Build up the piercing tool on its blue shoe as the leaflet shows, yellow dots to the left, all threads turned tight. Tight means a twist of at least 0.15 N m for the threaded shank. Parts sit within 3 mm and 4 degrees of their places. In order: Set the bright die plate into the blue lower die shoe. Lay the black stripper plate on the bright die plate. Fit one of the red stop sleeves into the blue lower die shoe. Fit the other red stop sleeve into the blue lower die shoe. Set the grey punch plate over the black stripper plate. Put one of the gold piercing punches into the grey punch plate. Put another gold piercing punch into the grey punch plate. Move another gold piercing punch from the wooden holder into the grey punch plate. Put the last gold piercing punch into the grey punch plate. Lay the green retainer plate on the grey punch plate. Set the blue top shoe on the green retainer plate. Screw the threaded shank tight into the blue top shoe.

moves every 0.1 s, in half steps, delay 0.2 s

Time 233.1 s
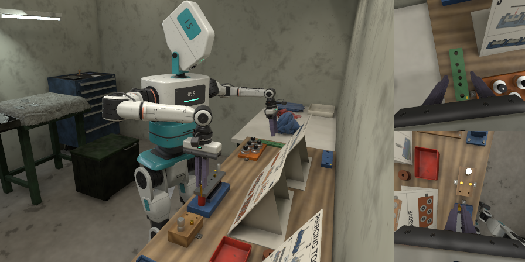C519 R510632480500600499410500544012e436562482 L630655678518598490453500412067e548592715

R535504623
R527516608
R520522586
R512524555
R507522528
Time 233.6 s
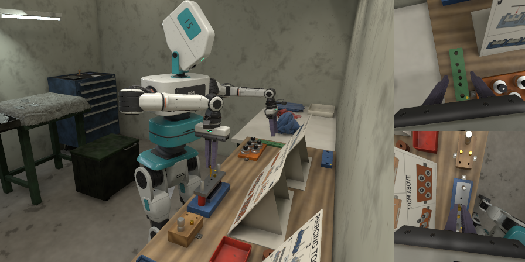C519 R519632512500600499410500544012e451558484 L630655678518598490453500412067e548592715

R503514510
hold
hold
R499508497
R499518497500498500500
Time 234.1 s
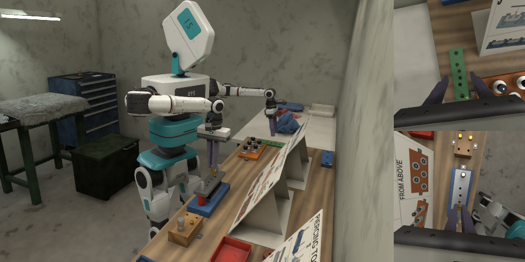C519 R520635517500600500410500544012e453560484 L630655678518598490453500412067e548592715

R500526500
R500532500
R500540500
R500544500
R500538500
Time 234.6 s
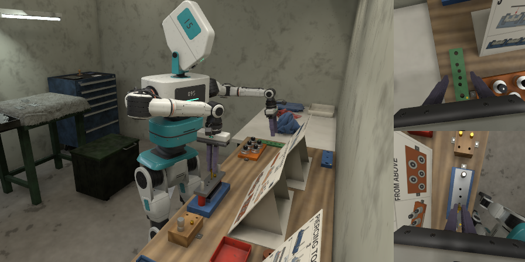C519 R520642517500600500410500543012e454564484 L630655678518598490453500412067e548592715

R500524500
R500510500
hold
hold
R500502500500500500513
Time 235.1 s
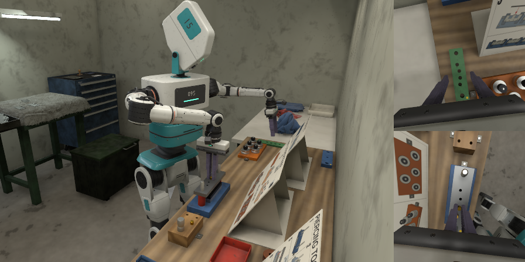C519 R520649517500600500410500543012e454567483 L630655678518598490453500412067e548592715

hold
hold
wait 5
R500486500e499484502
R499472497
R495462490
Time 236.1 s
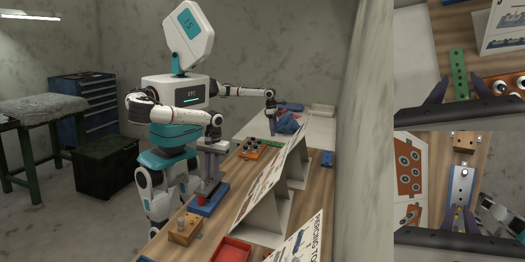C519 R520649517500600500410500543025e454565484 L630655678518598490453500412067e548592715

R486456474
R469460444
R457468419
R446480402
R439490391
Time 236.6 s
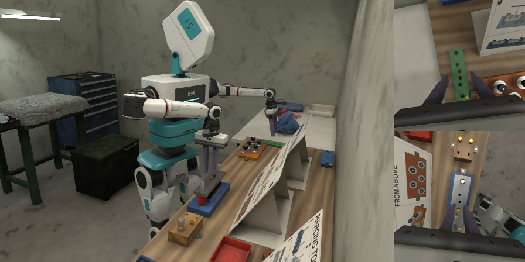C519 R514638505500600500410500543025e442562482 L630655678518598490453500412067e548592715

R437500386e425510503
R439510387e437512505
R444526395e449518505
R448542407e462518505
R460560428
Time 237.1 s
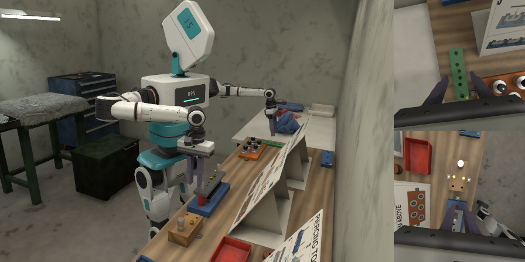C519 R499638477501600501410500543025e423566482 L630655678518598490453500412067e548592715

R473570450
R485572471
R494564487
R501548498
R500532500498500499476
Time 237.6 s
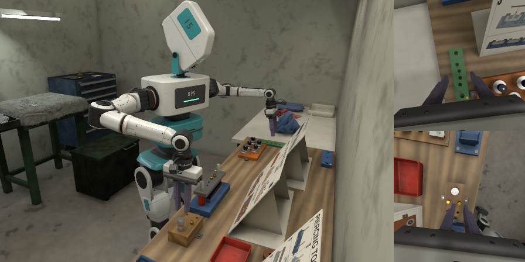C519 R491657462500600501410500543025e421572482 L630655678518598490453500412067e548592715

R500516500
hold
R502500501
hold
hold
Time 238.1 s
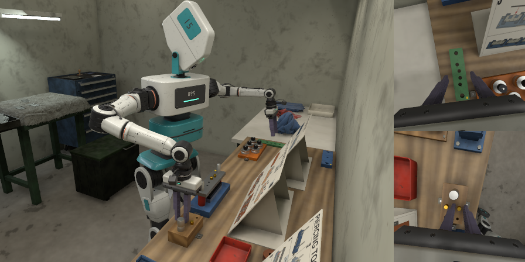C519 R491662462500600500410500543018e421574482 L630655678518598490453500412067e548592715

hold
hold
R500484500
R500464500
R500440500
R501422504e492468504
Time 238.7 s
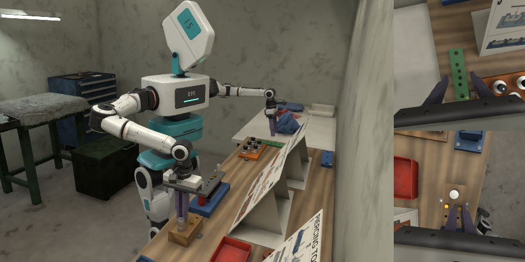C519 R491656462500600500410500543012e420573482 L630655678518598490453500412067e548592715

R505410515
R513406530
R523416555
R533432580
R543452600502502501500
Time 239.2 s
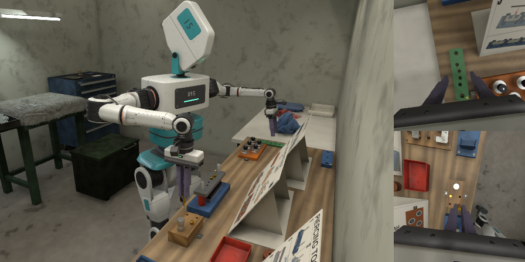C519 R494634469501600500410501543012e419564483 L630655678518598490453500412067e548592715

R548470615
R556490618e563476495
R564506612e580478497
R566524594e581488499
R559534572
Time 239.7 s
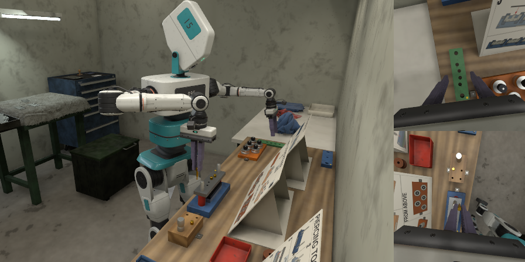C519 R509628503500600499410500544012e435558483 L630655678518598490453500412067e548592715

R540536544501498498500
R523532519
R509520505
R502506501
hold
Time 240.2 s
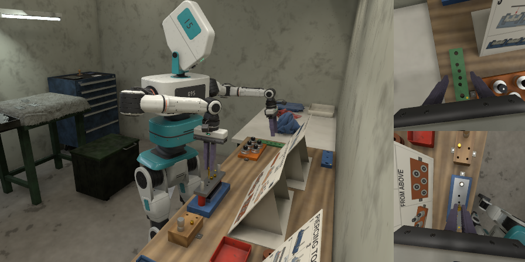C519 R517635511500600500410500543012e447559483 L630655678518598490453500412067e548592715

hold
R500508500
R498518499502500501500
R498526499
R501532498
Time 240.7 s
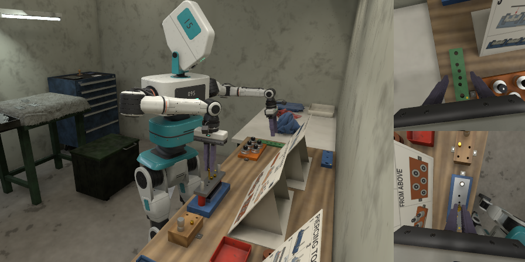C519 R516638511500600501410500544012e447560483 L630655678518598490453500412067e548592715

R503540499
R500544500
R499536502
R500524500
R500512500
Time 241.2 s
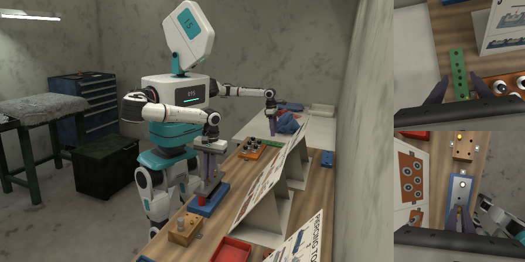C519 R517648511500600500410500544012e448565482 L630655678518598490453500412067e548592715

hold
hold
R500502500500500500513
hold
hold
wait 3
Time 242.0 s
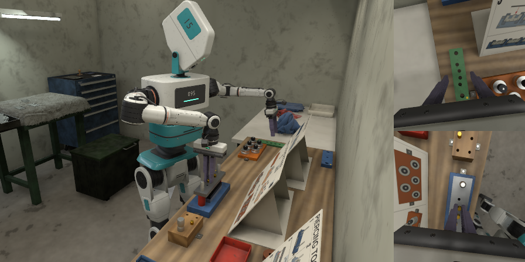C519 R517649511500600500410500544025e448566482 L630655678518598490453500412067e548592715

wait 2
R500486500
R499474497
R495460490
R490452480
R480456455500502500500
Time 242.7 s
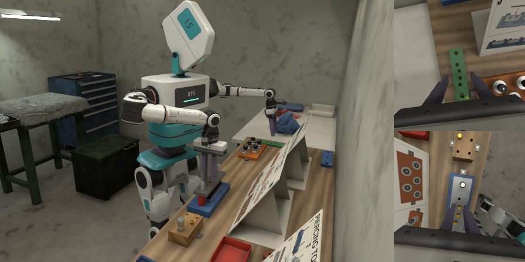C519 R516646510500600500410500543025e447564482 L630655678518598490453500412067e548592715

R471468428e451486500
R464482404
R461492388
R463504383
R465516383
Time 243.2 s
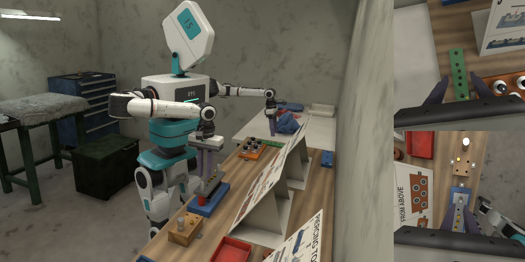C519 R509636492501600501410500544025e433563482 L630655678518598490453500412067e548592715

R468530393497498501500
R472544407
R478560431e501518498
R486572455
R494570476
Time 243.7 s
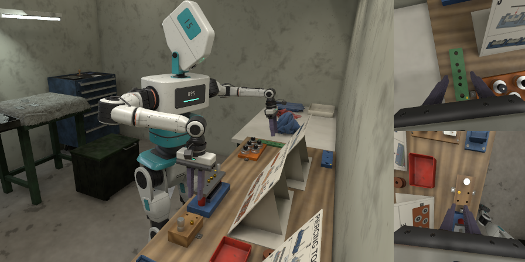C519 R501644463500600501410500544025e429568481 L630655678518598490453500412067e548592715

R497562490
R501546498
R502532501498500499476
R500516500
R500504500500500500500
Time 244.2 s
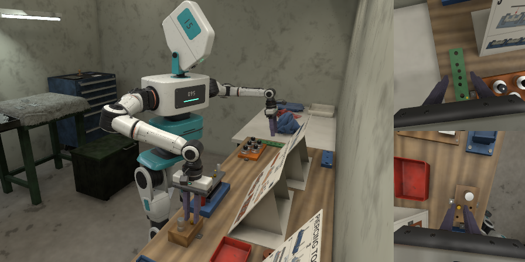C519 R500661458500600500410500543025e431574481 L630655678518598490453500412067e548592715

hold
hold
hold
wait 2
R500486500
R500470500
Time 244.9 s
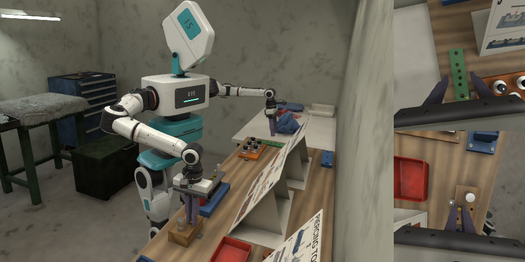C519 R500661458500600500410500543012e431574481 L630655678518598490453500412067e548592715

R500448500
R499428502
R503414510
R506410524e497464503
R514420543e501460504
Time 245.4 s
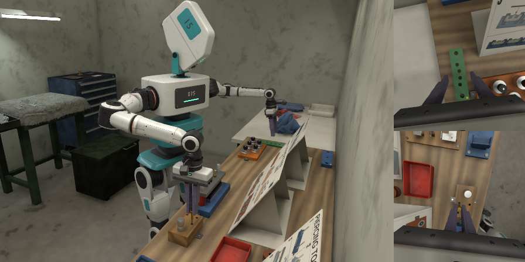C519 R500646459500600500410500543012e429568481 L630655678518598490453500412067e548592715

R524436564502498501500e508472503
R539456586502496501500e521480501
R552472604e538478501
R556488611
R548504609500502500500
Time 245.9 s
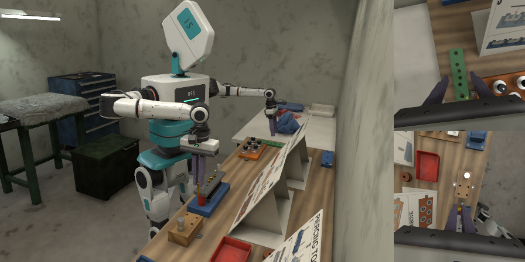C519 R510629482500600500409500542012e433560482 L630655678518598490453500412067e548592715

R529516597
R511524582503502499500
R502526554
R501522526
R499514510
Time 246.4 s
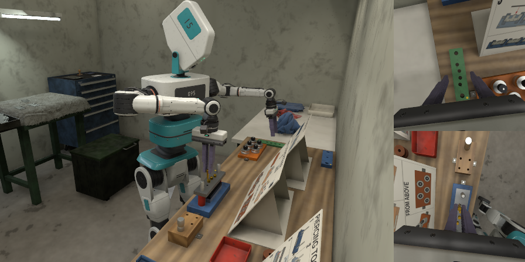C519 R515634503500600500410500543012e443560483 L630655678518598490453500412067e548592715

hold
R500500500
hold
L500502500
R501508498 L499508502
R501518498 L499520502
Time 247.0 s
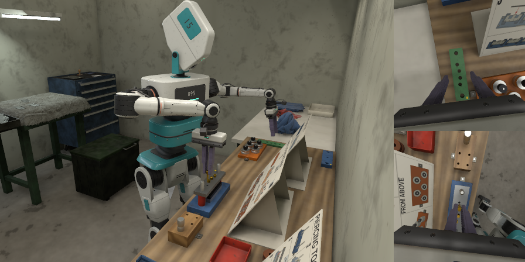C519 R515636504500600500410500543012e443561482 L630655678518598490453500412067e548592715

R500526500 L501538503
R500530500 L501554504e501508498
R500540500e504510499 L499560504e499510497
R500544500 L499556502e501510496
R500536500 L500542500
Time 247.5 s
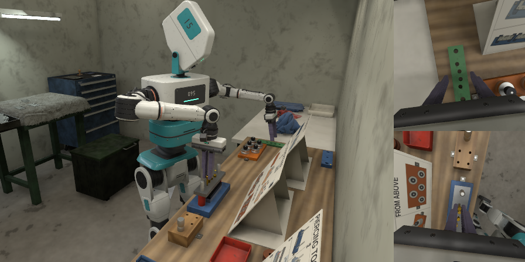C519 R515645504500600500410500543012e444564482 L630668679518598490453500412067e548593714

R500526500 L501526498
L500510500
R500502500
hold
hold
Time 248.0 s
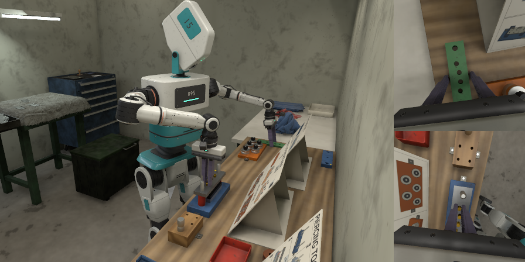C519 R515649504500600500410500543012e445566482 L630673679518598490453500412067e549594714

R498502499500500500513 L500500500502500501460
L500500500502500501460
L500500500500500500460
hold
L500500500
L500500500500500500460
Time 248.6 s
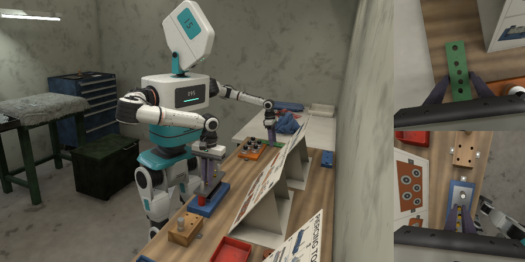C519 R515650504500600500410500543025e444566482 L630673679518598490453500412055e549594714

L500500500500500500490
L500500500500500500490
L500500500500500500490
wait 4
R500488500 L500492500
R500474500 L500480500
R491458497 L501458498
R476448491 L501436492
R453450483 L494412487499504497500e492498504
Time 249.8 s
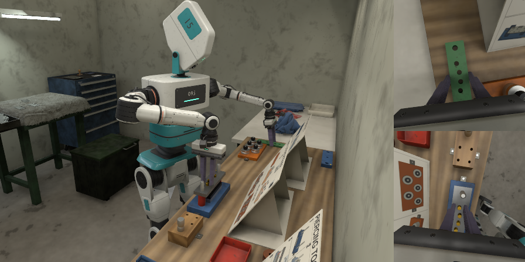C519 R514644504500600500410500543025e443564482 L630670680517598491454500411055e549593714

R431460473 L489400483499506497500e495500502
R408474465 L479400469499510497500e499494502
R393486455 L470408453500514500500e504490501
R385492453 L460418439500518500500e507496498
R389492454 L450430425499522497500e507496498
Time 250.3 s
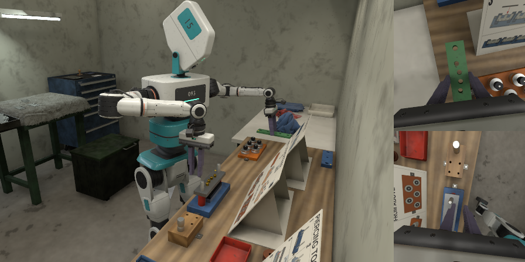C519 R494634495501600500410501543025e419563484 L625646673517598489447500415055e548591715

R403492461 L441446411498526499500e517494493
R420492467 L433460402500530500500e524492492
R447494477 L431474395500530500500e532488488
R467496486 L428486393498530499500e538482482
L426492393497530501500e546478478
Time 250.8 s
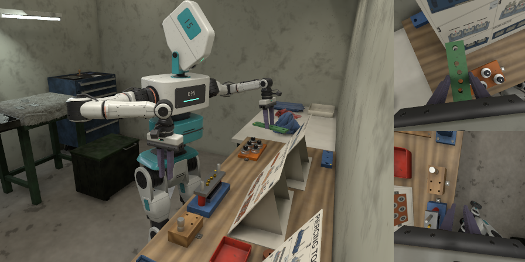C519 R471632486501600500410501543025e395569493 L611634651515598486430501429055e554589713

R494500498 L426494393497530501500e554474473
L426494391498530499500e568462458
L426494393498530499500
L426494393497530501500
L426494393497528501500
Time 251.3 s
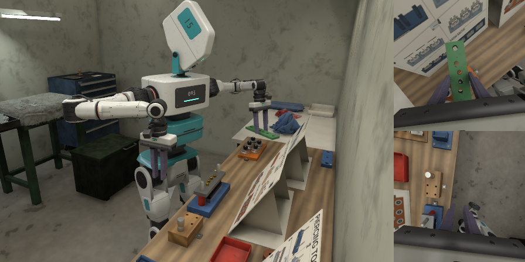C519 R468632485500600500410500543025e393570493 L591634621510598483413501452055e571579703

L426496393497528501500
L426494393497528501500e567432377
L426492393497528501500
L426494393498528499500
L426496393497526501500
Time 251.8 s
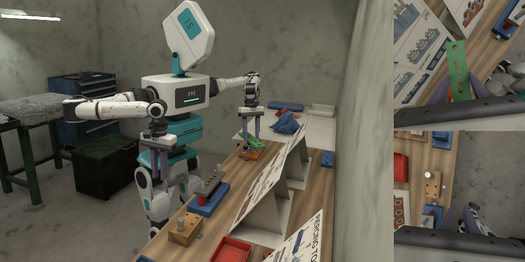C519 R468632484500600500410500543025e394569493 L570634588504598481402500479055e592562672

L426494393496526501500e507468356
L426492393496528501500e494476362
L426494393497528501500e482484366
L424494392496526501500e468488370
L426494393496526501500e460496380
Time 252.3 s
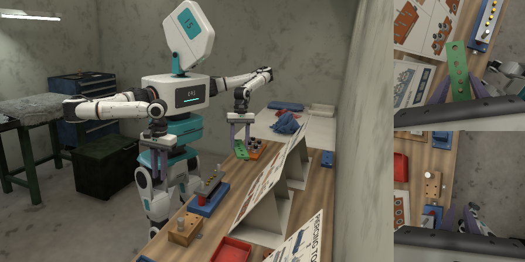C519 R468632484500600500410500543025e394569493 L552635562499598481400500503055e594554631

L426492393496526501500e453504388
L425492395496526501500e445510393
L426492397496526501500e441512404
L433492404496524501500e439512416
L442492418496520501500e445512434
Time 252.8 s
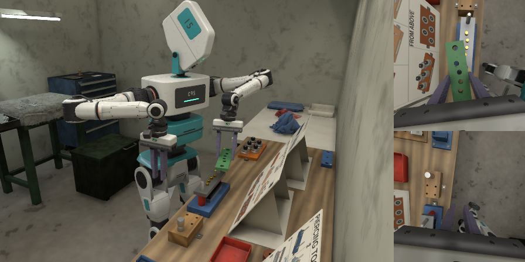C519 R468632484500600500410500543025e394570493 L529636531494598482405500531055e581556599

L455492435496514501500e454508452
L474492455496508501500e468506470
L487494472497506501500e483506483
L495492485e494504494
L499492496e500500500
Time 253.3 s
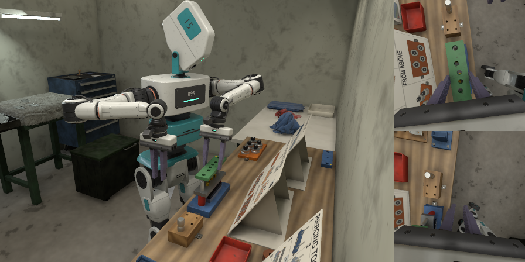C519 R468632484500600500410500543025e394569493 L519636516491598482410500543055e570559586

Le501494503
hold
L500494500
L500500500497500501500
L502510501
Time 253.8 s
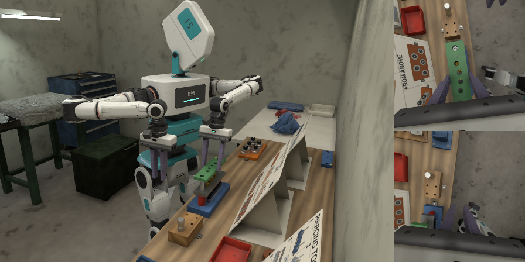C519 R468632484500600500410500543025e394569493 L518636515491598482410500544055e570559586

L502518501498498499500
L501524498
L500532500
L500540500
L500530500e498516495
